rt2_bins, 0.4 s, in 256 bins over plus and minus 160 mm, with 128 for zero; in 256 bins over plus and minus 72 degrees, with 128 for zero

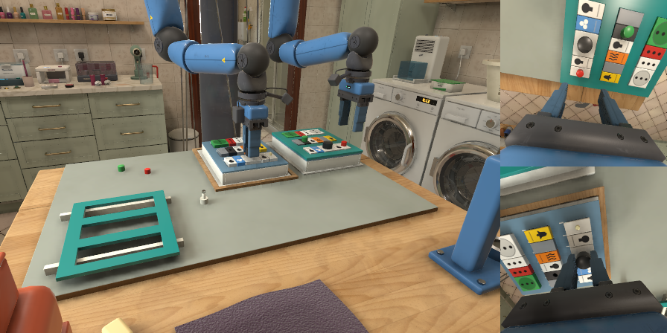R 408 48 86, 0 0 -100, 98 21 0, 27. L 327 351 124, 1 0 -100, -98 -21 -1, 58. Base. Camera 1164 -70 386, -90 14 -41, 14 99 2

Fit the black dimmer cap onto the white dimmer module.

0 128 128 115 128 128 128 215 128 128 128 128 128 128 98 128 128 128
